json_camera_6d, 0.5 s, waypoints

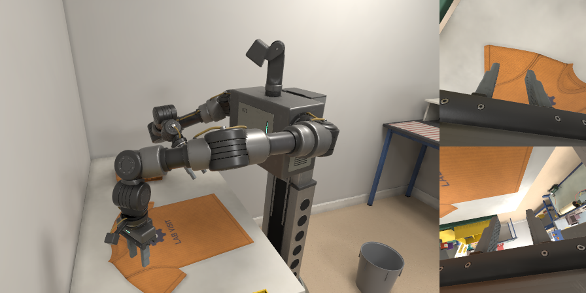R -85 107 1098, 55 82 -13, 71 -38 59, 44. L -228 314 780, -3 92 39, -80 -25 55, 44. Base. Camera 730, 2 -92 -39
{"right": {"position": [-0.085, 0.107, 1.098], "rotation": [-0.435, 0.421, 0.796, 0.710, -0.383, 0.591], "gripper": 0.044}, "left": {"position": [-0.228, 0.314, 0.780], "rotation": [-0.603, 0.296, -0.741, -0.798, -0.253, 0.547], "gripper": 0.044}, "base": [0.000, 0.000, 0.000]}

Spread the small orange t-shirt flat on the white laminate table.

{"right": {"position": [-0.001, 0.125, 1.072], "rotation": [-0.827, 0.428, 0.364, 0.268, -0.270, 0.925], "gripper": 0.044}, "left": {"position": [-0.228, 0.314, 0.781], "rotation": [-0.602, 0.295, -0.741, -0.798, -0.253, 0.547], "gripper": 0.044}, "base": [0.000, 0.000, 0.000]}
